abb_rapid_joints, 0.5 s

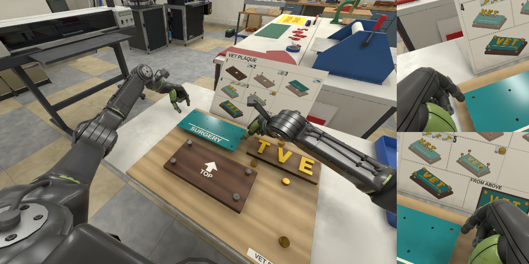R joints 73 20 -78 92 40 -65 93, 581 42 95, 8 47 -88, 99 -16 0, 33, tips 15 14 124, 15 79 125, 6 44 74, -10 40 66, -21 39 59. L joints 58 40 -26 54 78 -74 -7, 632 342 92, -9 -46 -88, -99 17 1, 32, tips 15 -14 124, 15 -79 126, 6 -43 74, -10 -40 66, -21 -39 60. Torso joints 409. Base. Camera 100 35 531, 65 29 -70, 40 -92 0
T_ROB_R: MoveAbsJ [73.0,20.4,-77.5,91.6,40.0,-65.2,93.2], vmax, fine, tool0;
T_ROB_R: g_MoveTo 32.6;
T_ROB_R: Set_thumb [15.4,13.8,124.3];
T_ROB_R: Set_index [14.9,79.1,125.2];
T_ROB_R: Set_middle [6.0,43.7,74.0];
T_ROB_R: Set_ring [-9.9,40.2,65.8];
T_ROB_R: Set_little [-21.4,38.9,59.2];
T_ROB_L: MoveAbsJ [58.1,39.9,-26.2,53.8,77.6,-74.1,-6.7], vmax, fine, tool0;
T_ROB_L: g_MoveTo 32.2;
T_ROB_L: Set_thumb [15.1,-14.1,124.2];
T_ROB_L: Set_index [14.9,-79.2,125.6];
T_ROB_L: Set_middle [6.1,-43.4,74.3];
T_ROB_L: Set_ring [-9.6,-40.2,65.7];
T_ROB_L: Set_little [-21.4,-38.7,59.6];
Set_torso [409.2];
Set_base [0.0,0.0,0.0];

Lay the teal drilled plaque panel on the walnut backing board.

T_ROB_R: MoveAbsJ [71.8,20.4,-78.0,91.2,38.4,-64.1,93.6], vmax, fine, tool0;
T_ROB_R: g_MoveTo 32.4;
T_ROB_R: Set_thumb [15.9,13.2,124.2];
T_ROB_R: Set_index [15.3,79.0,125.0];
T_ROB_R: Set_middle [6.0,43.3,73.6];
T_ROB_R: Set_ring [-10.0,40.4,65.3];
T_ROB_R: Set_little [-20.7,38.7,58.5];
T_ROB_L: MoveAbsJ [56.7,39.8,-25.8,53.5,77.6,-72.7,-7.7], vmax, fine, tool0;
T_ROB_L: g_MoveTo 32.6;
T_ROB_L: Set_thumb [14.9,-14.2,124.2];
T_ROB_L: Set_index [15.6,-79.7,125.7];
T_ROB_L: Set_middle [6.1,-43.4,74.4];
T_ROB_L: Set_ring [-9.6,-40.0,66.0];
T_ROB_L: Set_little [-21.2,-38.7,59.6];
Set_base [0.0,0.1,0.0];
